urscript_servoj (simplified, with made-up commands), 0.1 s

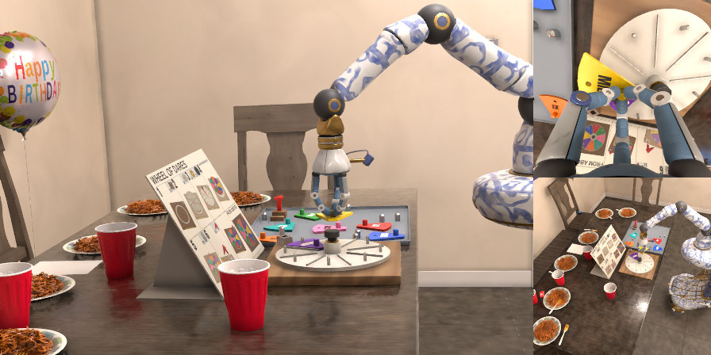R joints -14 46 9 83 -8 51 -49, 568 186 881, 0 0 -100, 26 97 0, 7, tips 0 -11 145, 9 5 145, -11 6 146. Torso joints 537. Base. Camera 403 2193 1292, 16 -97 -16, -99 -15 -5
servoj([-0.2457, 0.8023, 0.1618, 1.4540, -0.1481, 0.8975, -0.8589])
rq_move(243)
set_thumb([0.000, -0.011, 0.145])
set_index([0.009, 0.005, 0.145])
set_middle([-0.011, 0.006, 0.146])
set_torso([0.537])
set_base([0.000, 0.000, 0.0000])

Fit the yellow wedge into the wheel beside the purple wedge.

servoj([-0.2854, 0.8511, 0.1541, 1.4338, -0.1496, 0.8675, -0.8033])
rq_move(209)
set_thumb([0.000, 0.014, 0.128])
set_index([-0.020, -0.011, 0.120])
set_middle([0.021, -0.014, 0.117])
set_base([0.000, 0.000, -0.0001])
